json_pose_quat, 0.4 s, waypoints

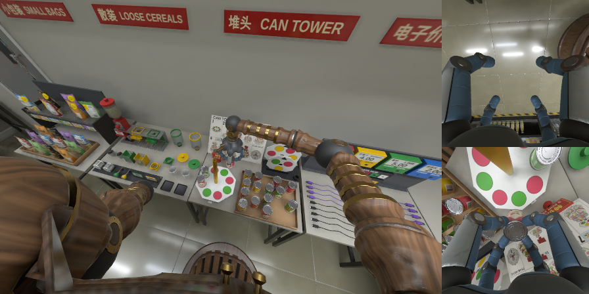R 661 84 174, -2 -1 -100, 100 3 -2, 45, tips 0 -32 178, 33 0 177, 0 32 177, -32 0 177. L 80 782 27, 0 0 -100, 64 -77 0, 120, tips 0 70 179, 69 0 179, 0 -69 179, -69 0 179. Base. Camera 112 21 934, 63 15 -76, 23 -97 0
{"right": {"position": [0.661, 0.084, 0.174], "rotation": [0.003, -0.698, -0.717, 0.009], "gripper": 0.045, "thumb": [0.000, -0.032, 0.178], "index": [0.033, 0.000, 0.177], "middle": [0.000, 0.032, 0.177], "ring": [-0.032, 0.000, 0.177]}, "left": {"position": [0.080, 0.782, 0.027], "rotation": [0.001, 0.940, 0.342, -0.002], "gripper": 0.120, "thumb": [0.000, 0.070, 0.179], "index": [0.069, 0.000, 0.179], "middle": [0.000, -0.069, 0.179], "ring": [-0.069, 0.000, 0.179]}, "base": [0.000, 0.000, 0.000]}

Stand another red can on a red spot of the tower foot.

{"right": {"position": [0.662, 0.173, 0.137], "rotation": [0.000, -0.699, -0.715, 0.003], "gripper": 0.030, "thumb": [0.000, -0.015, 0.169], "index": [0.006, 0.000, 0.164], "middle": [0.000, 0.007, 0.165], "ring": [-0.006, 0.000, 0.164]}, "left": {"position": [0.079, 0.782, 0.027], "gripper": 0.121, "index": [0.070, 0.000, 0.179], "middle": [0.000, -0.070, 0.179], "ring": [-0.070, 0.000, 0.179]}}
